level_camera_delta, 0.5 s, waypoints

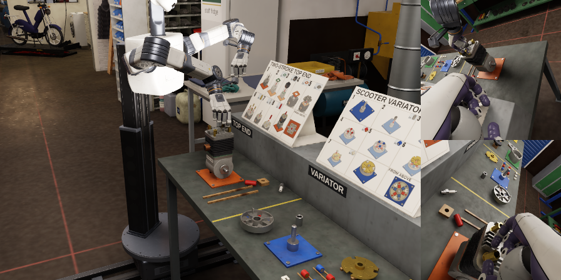R 52 571 1619, -1 100 1, 35 1 -94, 11, tips 18 29 106, 17 66 108, 7 44 67, -10 41 59, -22 40 54. L 125 466 2007, -1 100 0, 36 0 93, 15, tips 17 -26 106, 17 -68 107, 7 -43 74, -10 -40 66, -22 -40 59. Base. Camera 787, 0 36 93, 100 1 0

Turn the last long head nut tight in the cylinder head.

R501500498500374499501t499499500i500499500m499499507r500499506l500500504 L500500499501499500499t500500500i500500500m500500500r500500500l500500500 B500500500
